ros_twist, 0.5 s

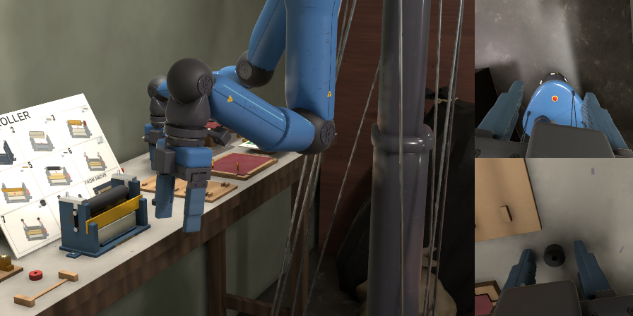R 497 -426 16, -1 0 -100, 93 -36 0, 48. L 277 458 196, 10 10 -99, 70 -71 0, 72. Camera 38 1598 624, 12 -96 -27, -99 -12 0

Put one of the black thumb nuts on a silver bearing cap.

right_twist: {linear: {x: 0.001, y: 0.000, z: -0.004}, angular: {x: -0.01, y: -0.02, z: 0.02}}
right_gripper: {position: 0.008}
left_twist: {linear: {x: 0.000, y: 0.000, z: 0.000}, angular: {x: 0.00, y: 0.00, z: 0.00}}
left_gripper: {position: 0.072}
